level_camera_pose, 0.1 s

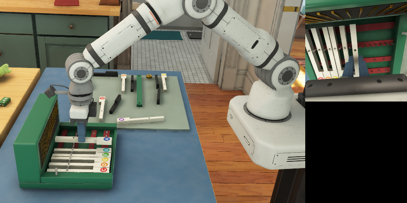R -183 619 920, -1 100 0, -4 0 100, 11. Camera 1571, 2 47 88, 100 -5 0
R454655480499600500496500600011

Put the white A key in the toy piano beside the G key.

R454656480499600500496500600000
